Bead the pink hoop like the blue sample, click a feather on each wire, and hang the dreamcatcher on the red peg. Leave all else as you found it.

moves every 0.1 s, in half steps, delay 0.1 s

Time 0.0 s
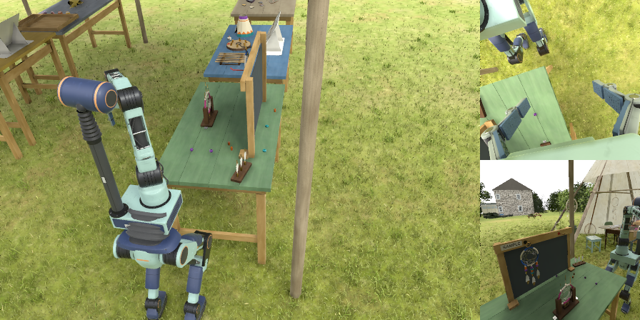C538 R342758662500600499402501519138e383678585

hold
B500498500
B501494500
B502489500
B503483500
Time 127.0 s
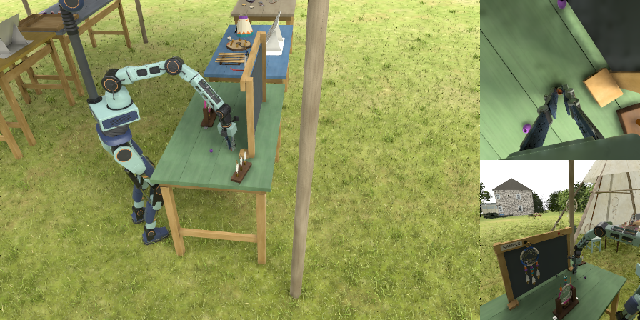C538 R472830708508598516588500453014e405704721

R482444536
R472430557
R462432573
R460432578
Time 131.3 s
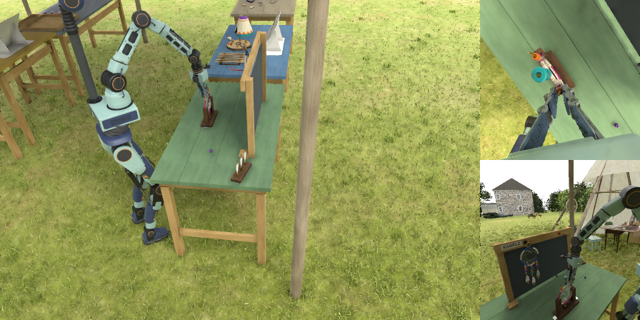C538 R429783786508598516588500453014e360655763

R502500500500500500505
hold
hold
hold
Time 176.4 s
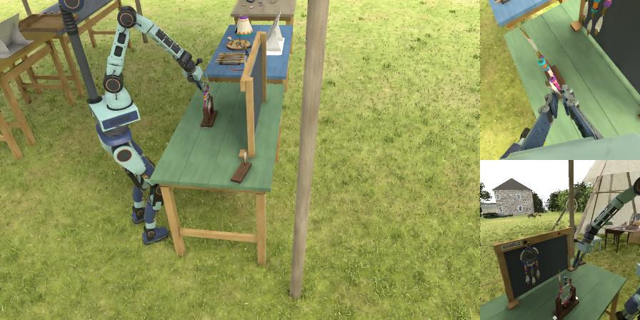C538 R427761777518587546593500464011e351640732

R464464581502490500500
R472472561502492500500
R484484535
R495494514
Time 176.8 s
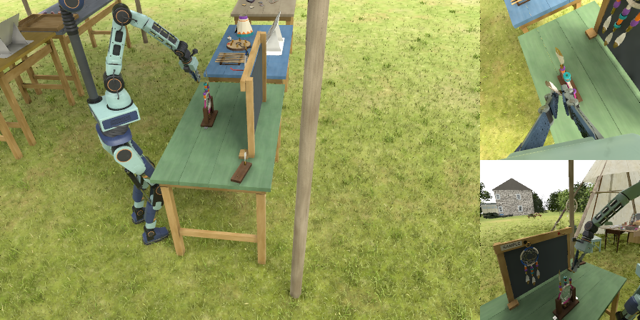C538 R420755790516587547595500469011e345639734

R500498504
hold
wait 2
R500500500
hold
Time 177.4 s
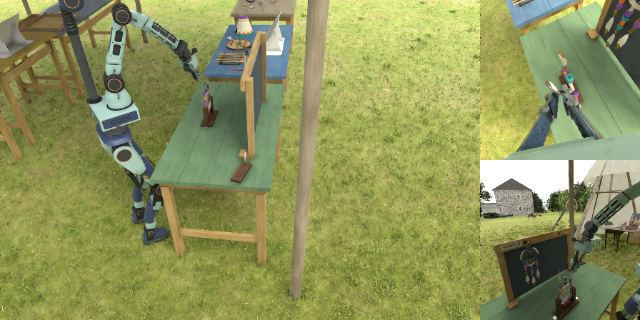C538 R420755790515587547595500469011e345639734

hold
R517504512
R536506524
R547510531500498500500
R547510531
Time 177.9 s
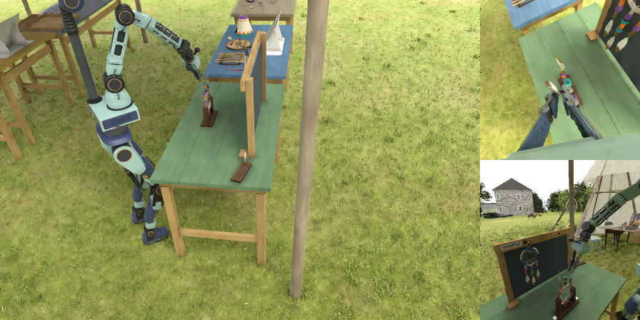C538 R425756794515587547595501469011e349640736

R536512524
R521512514
R509514507
R504516502
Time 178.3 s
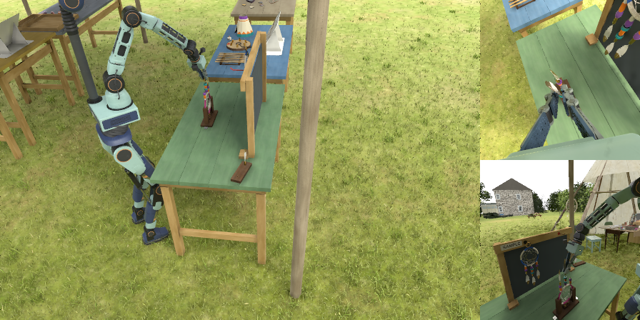C538 R431759798515587547595500470011e356644740

R500518500
R500518500
R500514500
R500510500
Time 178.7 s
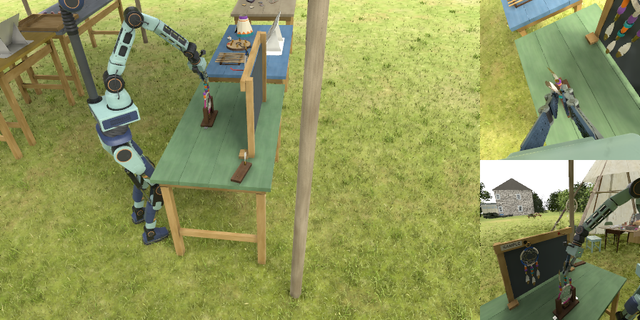C538 R431762799515587548595500470011e358645740

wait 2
R500510500
R500514500
R500518502
R498522502
